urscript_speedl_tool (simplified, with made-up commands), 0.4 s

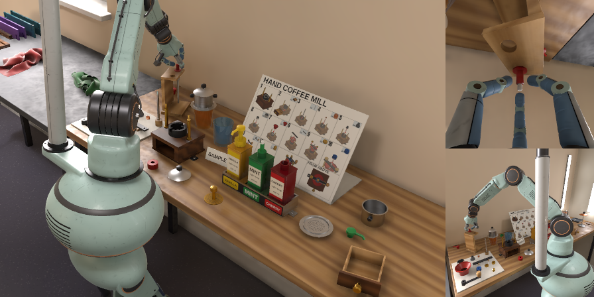R -154 839 1970, 28 82 49, -55 -28 79, 30, tips 0 -23 146, 20 12 147, -20 12 146. Base. Camera 1036, 1 53 85, 100 -3 0

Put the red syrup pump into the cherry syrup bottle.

speedl(in_tool([0.011, -0.006, 0.014, 0.00, 0.00, 0.00]), a=5)
rq_move(230)
set_thumb([0.000, 0.013, 0.001])
set_index([-0.008, -0.006, 0.000])
set_middle([0.009, -0.006, 0.001])
set_base([0.000, 0.000, 0.000])
